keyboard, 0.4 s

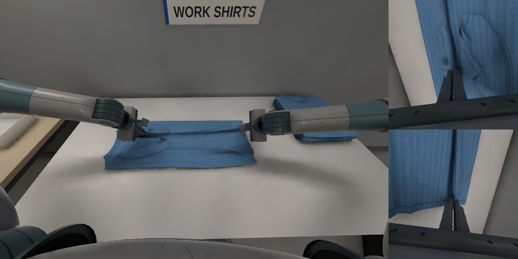R 256 498 447, -2 78 62, -2 -62 78, 4. L -257 489 409, -1 89 45, 2 45 -89, 3. Base. Head 3 49. Camera 535, 0 75 66, 100 0 0

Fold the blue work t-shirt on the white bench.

R> f6 s12 i2 x4 L> d1 f1 s17 k3 x3
